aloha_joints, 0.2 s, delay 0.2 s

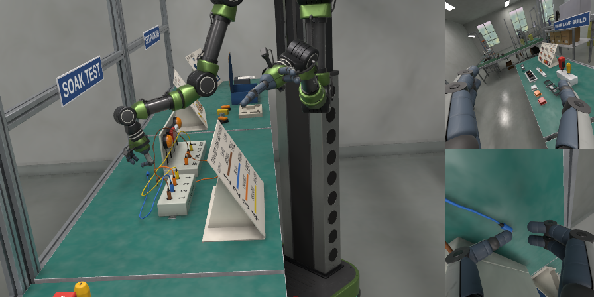R joints 13 17 68 8 -106 63, 505 -370 861, -11 -45 -89, 36 -85 38, 22, tips 0 -20 129, 12 19 130, -12 19 130. L joints 31 0 132 34 -68 46, 572 464 1277, 81 58 -7, 50 -75 -43, 126, tips 0 75 145, 12 -74 147, -12 -74 147. Torso joints 758. Base. Camera 1466 1337 1556, -60 -73 -32, -75 66 -9
[0.549, 0.001, 2.297, 0.601, -1.195, 0.800, 1.00, 0.000, 0.075, 0.145, 0.012, -0.074, 0.147, -0.012, -0.074, 0.147, 0.228, 0.302, 1.186, 0.134, -1.851, 1.102, 0.17, 0.000, -0.020, 0.129, 0.012, 0.019, 0.130, -0.012, 0.019, 0.130, 0.758, 0.000, 0.000, 0.000]

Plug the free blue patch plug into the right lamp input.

[0.549, 0.001, 2.297, 0.602, -1.195, 0.800, 1.00, 0.000, 0.075, 0.145, 0.012, -0.074, 0.147, -0.012, -0.074, 0.147, 0.220, 0.095, 1.443, -0.031, -1.798, 0.628, 0.18, 0.000, -0.020, 0.130, 0.012, 0.020, 0.131, -0.012, 0.020, 0.131, 0.758, 0.000, 0.000, 0.000]
